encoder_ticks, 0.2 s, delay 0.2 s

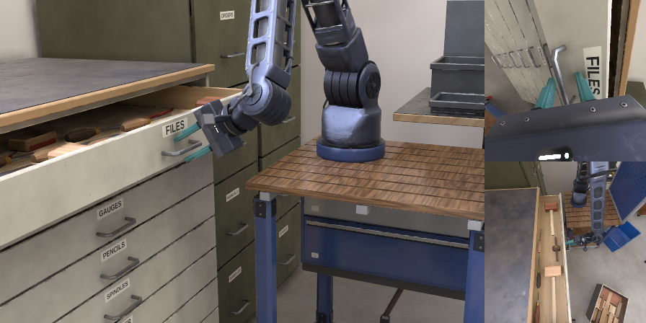R joints -76 31 18 118 -78 73 56, 325 532 990, 87 1 -50, 50 0 87, 38. Camera -384 1650 1328, 44 -86 -27, -89 -45 -2
1187,2396,2255,3392,1164,2877,2685,38

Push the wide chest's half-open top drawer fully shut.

1243,2397,2222,3384,1111,2823,2658,40
